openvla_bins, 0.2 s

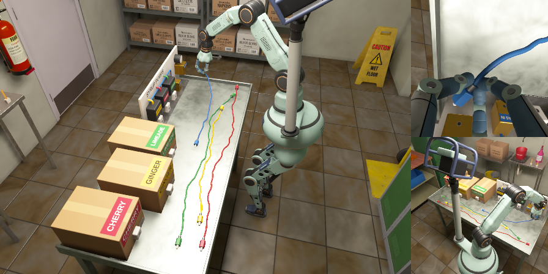R -15 -410 1918, -10 72 68, -54 54 -65, 4, tips 0 -17 146, 2 3 146, -8 4 142. Base. Camera 1154, 0 -72 -69

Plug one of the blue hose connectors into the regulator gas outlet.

119 121 135 128 107 108 23 128 128 128 128 128 128 128 128 128 128 128 128
